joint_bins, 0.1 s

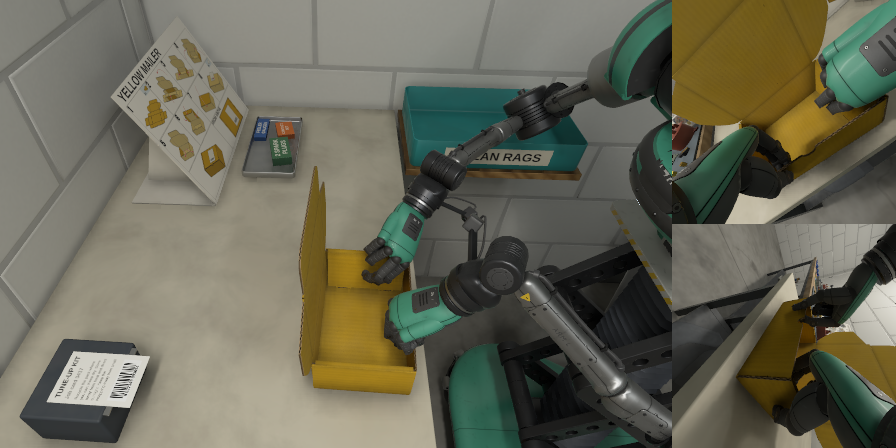R joints 29 41 -47 113 40 -43 -46, 493 -55 39, 62 -2 -78, 8 100 4, 20, tips 12 27 123, 23 64 124, 6 61 123, -10 42 59, -21 41 53. L joints 13 13 -26 123 1 -94 28, 433 97 55, -9 0 -100, -100 3 9, 0, tips 14 -40 124, 22 -52 124, 6 -52 125, -10 -43 56, -22 -42 51. Torso joints 253. Base. Camera 545 483 670, 2 -72 -69, -100 -4 2

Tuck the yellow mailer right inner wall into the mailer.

128 128 128 128 128 128 128 10 128 129 128 128 128 128 128 127 128 128 128 128 128 128 128 128 128 128 128 128 128 128 0 128 128 128 128 128 128 128 128 128 128 128 128 128 128 128 128 128 128 128
